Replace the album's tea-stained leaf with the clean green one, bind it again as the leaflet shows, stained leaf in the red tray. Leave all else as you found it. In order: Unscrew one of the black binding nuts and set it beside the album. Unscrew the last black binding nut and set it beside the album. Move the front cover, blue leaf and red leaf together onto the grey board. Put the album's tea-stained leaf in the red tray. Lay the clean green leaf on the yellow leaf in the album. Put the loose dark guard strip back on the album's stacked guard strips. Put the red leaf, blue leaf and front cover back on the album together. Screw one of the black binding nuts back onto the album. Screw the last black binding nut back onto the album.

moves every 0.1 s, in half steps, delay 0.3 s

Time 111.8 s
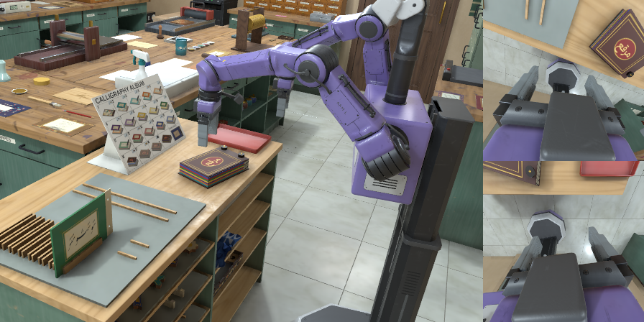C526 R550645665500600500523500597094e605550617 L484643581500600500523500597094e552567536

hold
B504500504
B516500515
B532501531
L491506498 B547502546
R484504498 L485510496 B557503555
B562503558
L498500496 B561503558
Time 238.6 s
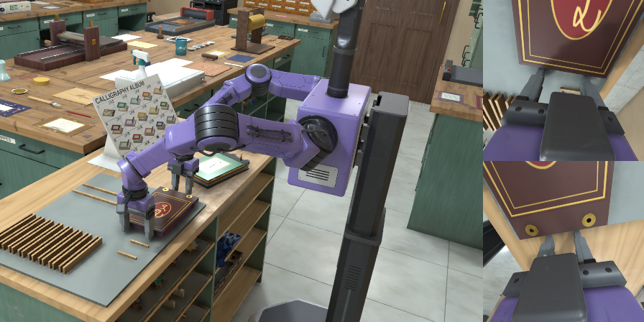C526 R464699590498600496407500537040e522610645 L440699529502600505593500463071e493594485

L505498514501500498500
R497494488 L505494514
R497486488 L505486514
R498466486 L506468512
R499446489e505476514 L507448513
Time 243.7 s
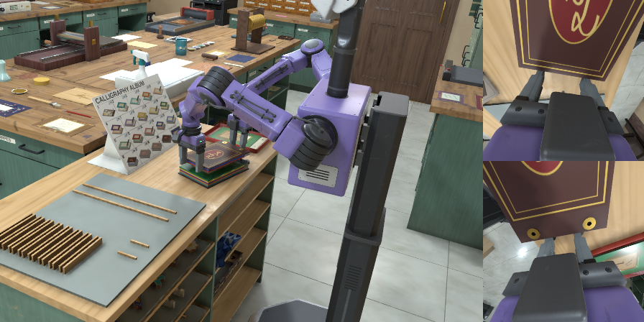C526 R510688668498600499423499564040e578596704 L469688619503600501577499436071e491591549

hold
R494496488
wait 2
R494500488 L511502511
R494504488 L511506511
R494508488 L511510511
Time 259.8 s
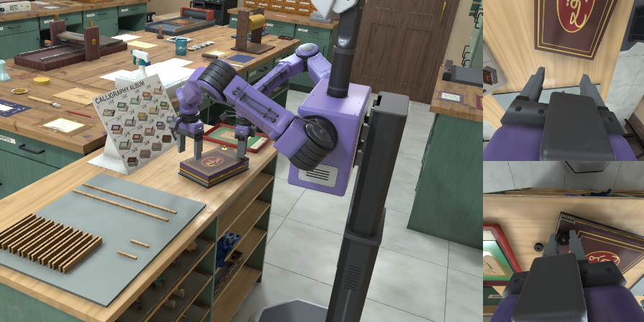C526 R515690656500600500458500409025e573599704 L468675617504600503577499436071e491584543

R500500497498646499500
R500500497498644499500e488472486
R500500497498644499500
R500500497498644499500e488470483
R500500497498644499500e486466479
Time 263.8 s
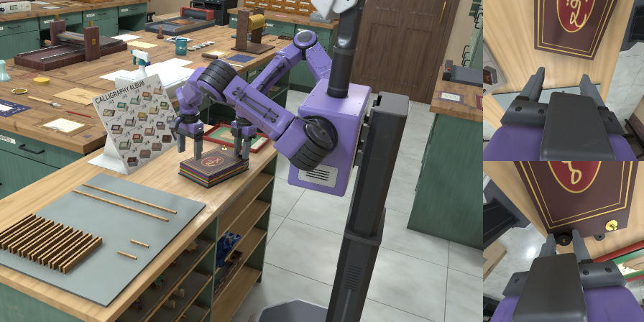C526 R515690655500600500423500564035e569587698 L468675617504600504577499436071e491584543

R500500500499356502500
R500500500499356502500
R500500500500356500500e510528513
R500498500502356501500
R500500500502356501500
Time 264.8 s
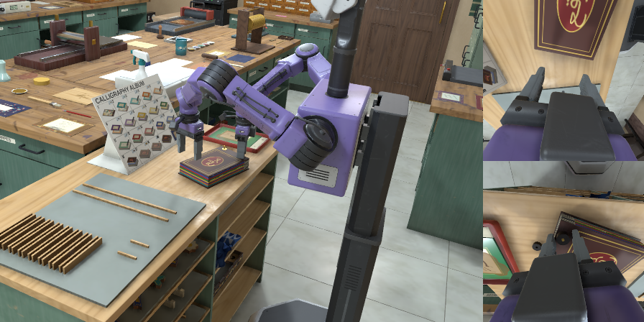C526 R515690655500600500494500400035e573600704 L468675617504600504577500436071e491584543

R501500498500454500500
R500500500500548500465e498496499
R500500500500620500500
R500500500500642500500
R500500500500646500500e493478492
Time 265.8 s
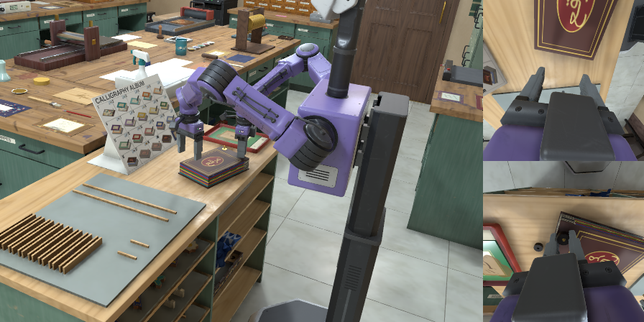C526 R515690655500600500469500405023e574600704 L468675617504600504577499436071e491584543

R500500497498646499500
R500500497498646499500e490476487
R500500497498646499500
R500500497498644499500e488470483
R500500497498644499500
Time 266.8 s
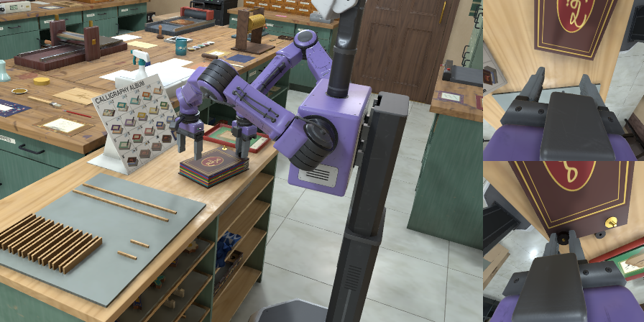C526 R515690656500600500443499582023e569586698 L468675617504600504577499436071e491584543

R500500497498644499500
R500500497498644499500e479458456
R500500497498644499500
R500500497498646499500e476456443
R500500497500646500500e473456436
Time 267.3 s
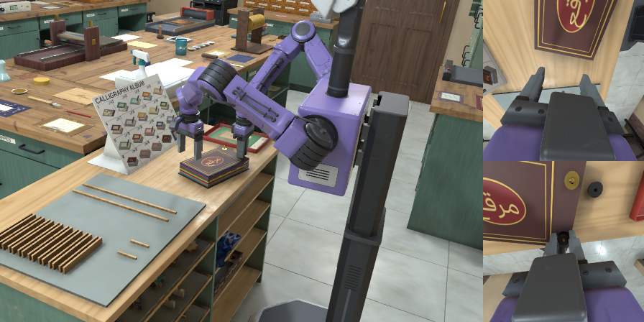C526 R515690656500600500548500588023e565577690 L468675617504600503577499436071e491584543

R500500497500644500500
R500502497500644500500e472464428
R500502497500636500500
R500500497500596500500
R500500497501548498500
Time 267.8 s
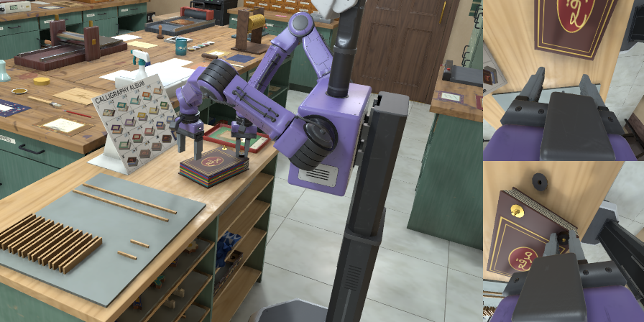C526 R515690656500600500600500496023e560567677 L468675617504600503577499436071e491584543

hold
hold
hold
R500500497500450500512
R500500497500400500500
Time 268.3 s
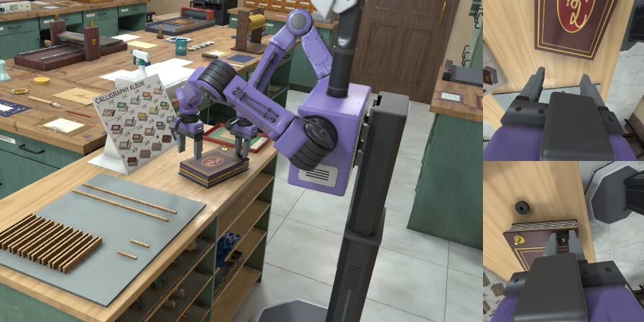C526 R515690656500600500584500445023e556562667 L468675617504600503577499436071e491584543

R501500498500362500500e523532571
R502500501500354500500
R500502503500354500500
R499500502500354500500e527548569
R498500499500356500500
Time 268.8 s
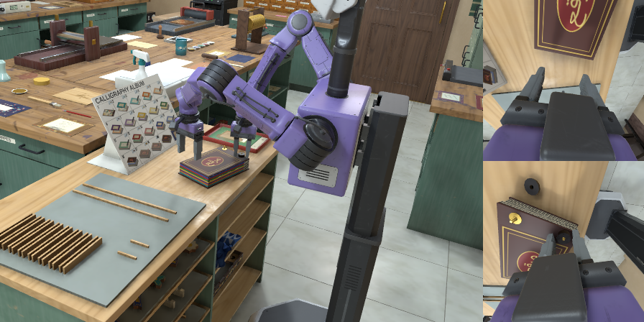C526 R515690655500600500599500511035e559567677 L468675617504600504577500436071e491584543

R498500499499356502500e528552562
R500500500499356502500e525550552
R502500501500356500500
R502500501502356501500e521546539
R500500500502356501500
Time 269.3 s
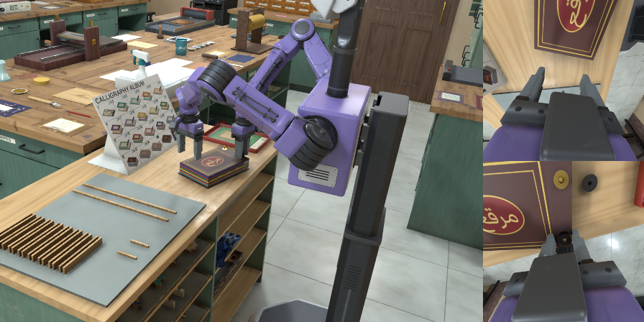C526 R515690655500600500545500590035e564575688 L468675617504600504577500436071e491584543

R500500500500356500500e517548533
R500500500500356500500
R500500500499356502500
R500500500499356502500e514536521
R500500500499354502500
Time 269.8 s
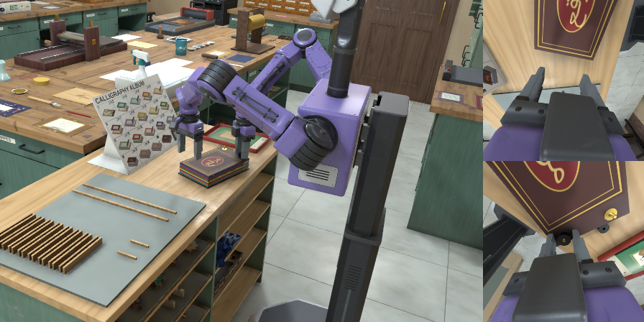C526 R515690655501600500432501573035e569587698 L468675617504600504577500436071e491584543

R500500500502354501500e512536517
R500500500502356501500
R500500500502356501500
R500500500499356502500e509530512
R500500500499354502500
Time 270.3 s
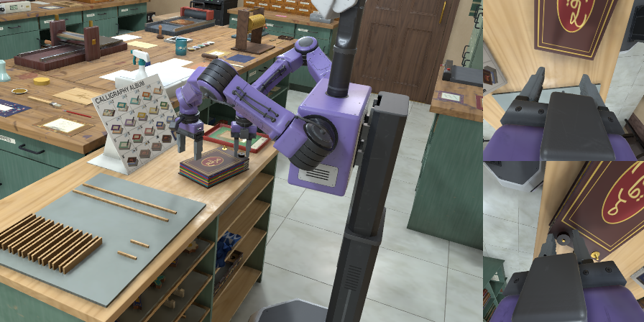C526 R515690655500600500402500482035e571593702 L468675617504600504577500436071e491584543

R500500500499356502500
R500500500502356501500e508524509
R501500498500356500500
R501500498500354500500
R500500500499354502500e508522506
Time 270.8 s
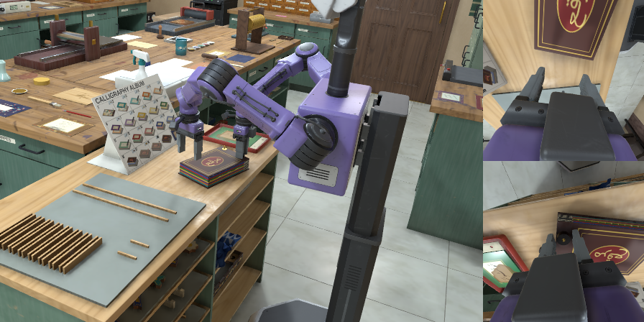C526 R515690655500600500472500404035e573599704 L468675617504600504577499436071e491584543

R500500500499372502500
R500500500500454500500
R500500500500548500465e498494499
R500500500500618500500
R500500500500640500500
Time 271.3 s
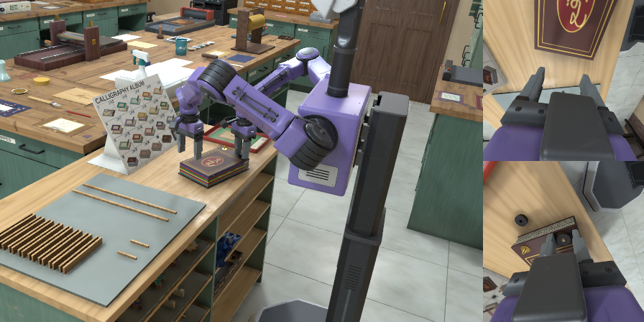C526 R515690655500600500570500429035e575604706 L468675617504600504577500436071e491584543

R500500500500644500500e495480494
R501500498500646500500
R501500498500646497500e493480492
R501500498500646497500
R501500498498644499500e492478491
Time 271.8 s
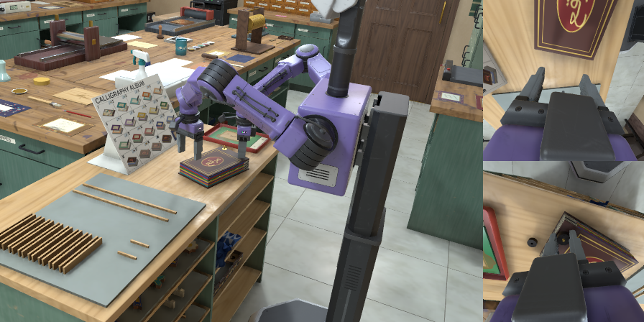C526 R515690655500600500491500400025e574601705 L468675617504600504577499436071e491584543

R500500497500644500500
R500500497498644499500e489476489
R500500497498646499500
R500500497498646499500e489470484
R500500497500646497500e488470483
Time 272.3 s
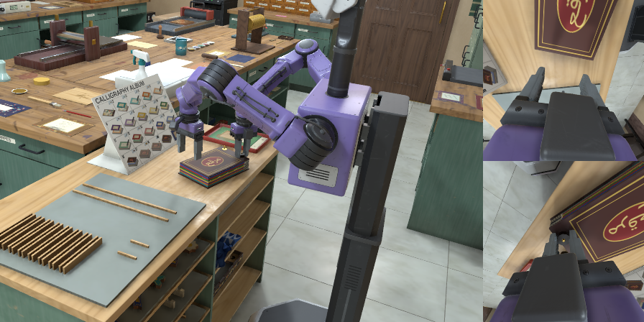C526 R515690656500600500407500464025e572596703 L468675617504600504577499436071e491584543

R500500497500644497500
R500500497500644497500e483468479
R500500497498644499500
R500500497498646499500
R500500497498644499500e480458467
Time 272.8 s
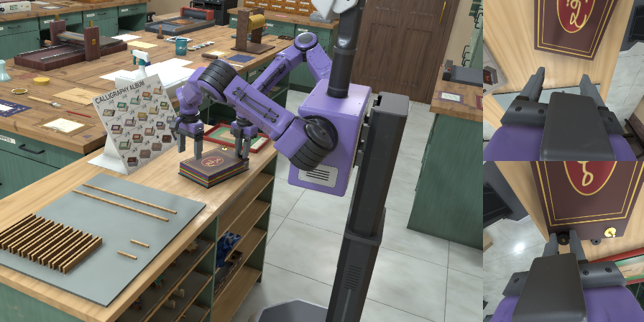C526 R515690656500600500434500575025e569587698 L468675617504600504577499436071e491584543

R500500497498644499500
R498500499498644499500e479460461
R498500499498646499500
R498500499498646499500e478458450
R498500499500646500500
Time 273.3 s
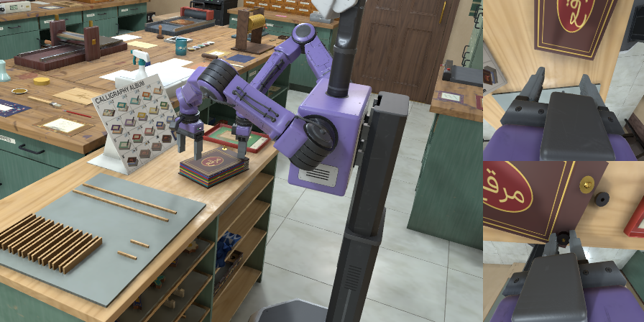C526 R515690655500600500526500597025e566579693 L468675617504600503577499436071e491584543

R498500499500644500500e474458439
R498500499501644498500
R498502499501644498500e473464431
R500502497500636497500
R498502499501596498500
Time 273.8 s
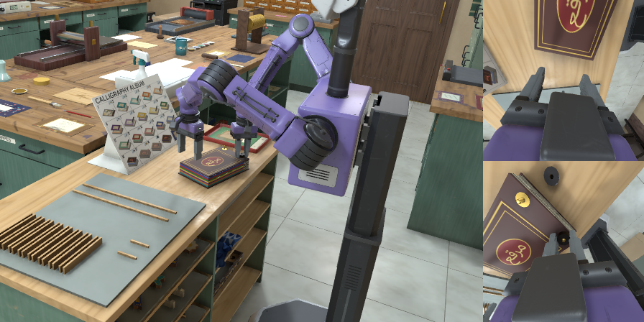C526 R515690655500600499600500509025e560567678 L468675617504600504577499436071e491584543

Re485486463
R501500498500514500500
hold
hold
R501500498500456500510
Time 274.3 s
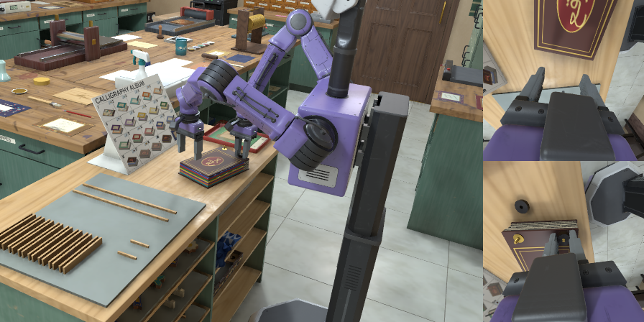C526 R515690655500600500585500447025e556563668 L468675617504600504577500436071e491584543

R501500498500412500500e513520545
R500500500500378500500
R499500502500374500500e523534568
R499500502500374500500
R499498502500374500500e525540565
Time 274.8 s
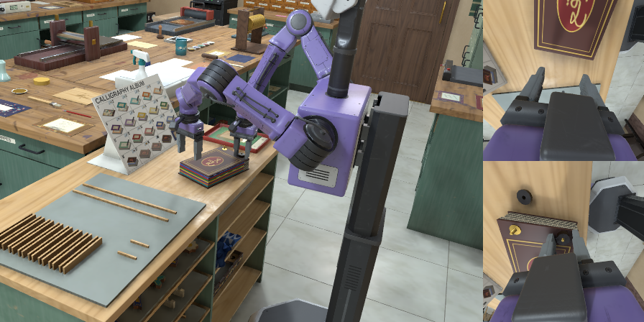C526 R515690655500600500597500475035e557564670 L468675617504600504577500436071e491584543

R500500500500374500500
R500500500499374502500e524544557
R500500500499374502500
R500498500499374502500e525544547
R500498500500374500500
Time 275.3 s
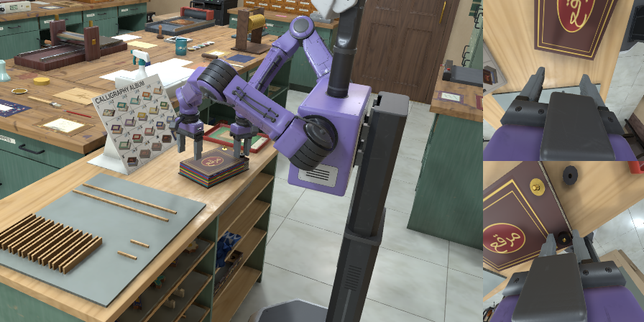C526 R515690655500600500575500566035e562572684 L468675617504600504577500436071e491584543

R500500500500388500500e517540533
R500500500500460500500
R500502500500544500483e493490489
R500500500501608498500
R500500497501630498500e479458461
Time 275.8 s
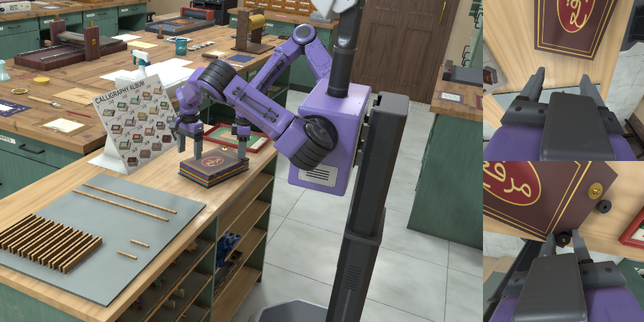C526 R515690655500600499493501600035e567581693 L468675617504600504577500436071e491584543

R501500498501632498500
R501500498500632500500e480458451
R500500497500632500493e477456444
R500500497501632498500
R500500497501632498500e475462438
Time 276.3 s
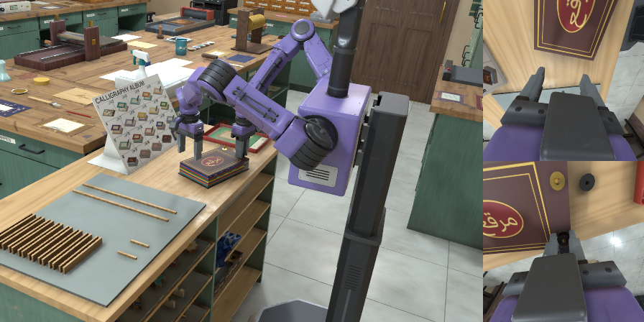C526 R515690656500600500573500569023e563573686 L468675617504600503577499436071e491584543

R500500497501632498500
R500500497501632498500
R500500497500626500500
R498500499500590500500
R500500500500464500500e508508522
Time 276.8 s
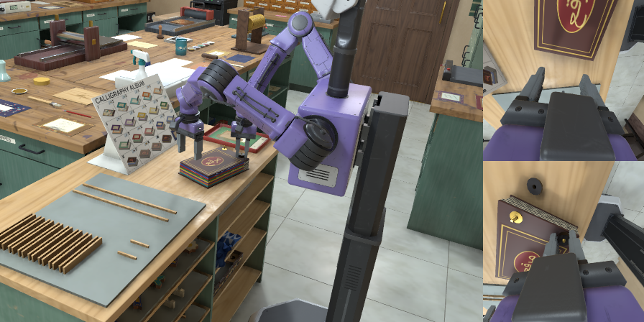C526 R515690655500600500597500476024e558565672 L468675617504600503577499436071e491584543

hold
hold
hold
hold
hold
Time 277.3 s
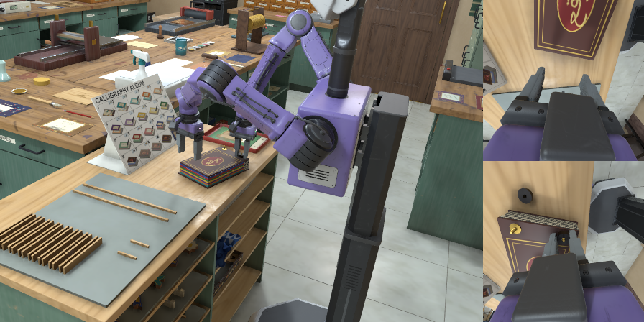C526 R515690655500600500596500471025e557564670 L468675617504600504577499436071e491584543

R502500501500532500500
R502500501500564500500
R502500501501590498500e474474422
R502500501501590498500e470476408
R502500501503564500500
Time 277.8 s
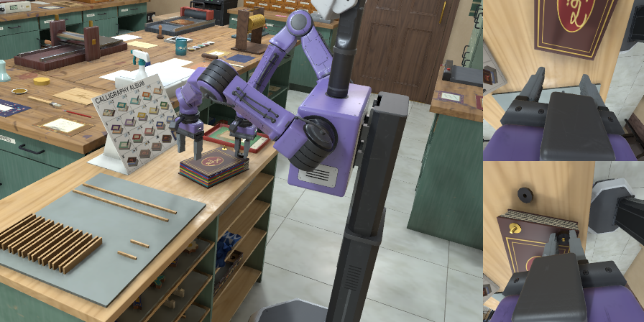C526 R515690655500600499593500464025e557564671 L468675617504600504577499436071e491584543

R502500501503534500515
hold
hold
hold
R500496500500498500500
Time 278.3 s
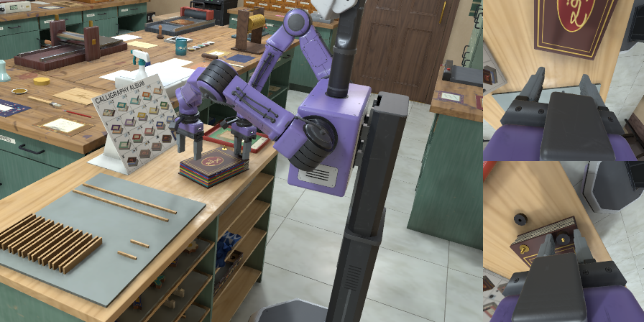C526 R515690655500600500565500424040e553560657 L468675617504600504577499436071e491584543

R499478502500494500500
R497460508500482500500
R495460516500442500500
R493476522500400500500e537506567
R491492528500370500500e533524588
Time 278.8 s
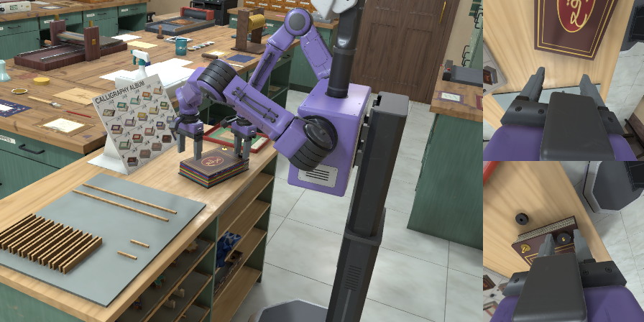C526 R515688656500600500566500425040e554560656 L467675617504600504577499436071e491584543

R488498531500360500503
R489500534500358500500
R489500534500358500500e534548590
R489500534500360500500e537554589
R489500534500360500500e536560584
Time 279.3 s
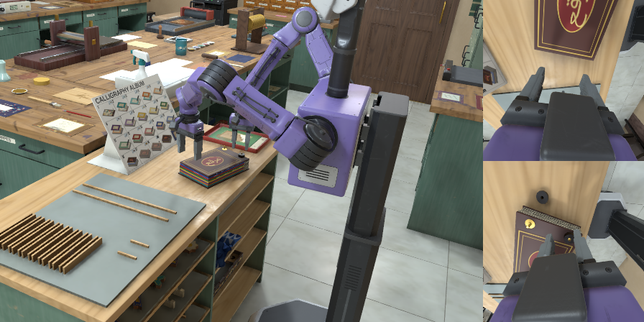C526 R512684662500600500600500507040e563563674 L468675617504600504577499436071e491584543

R490500535500360500500e535560573
R489500534500360500500e534560564
R489500534500360500500e533560556
R489500534502360501500e529560548
R490502533502358501500e527556541
